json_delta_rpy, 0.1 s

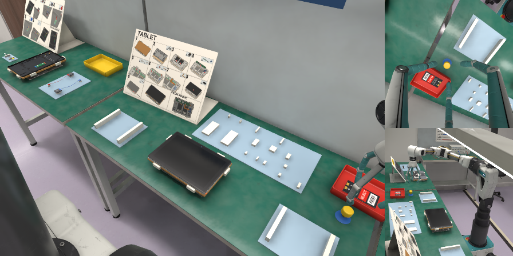R 604 -344 944, 0 1 -100, 2 100 1, 70, tips 0 -42 200, 36 21 200, -36 21 199. Camera 40 -209 1529, 59 44 -68, 60 -80 0

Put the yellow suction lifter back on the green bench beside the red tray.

{"done": true}
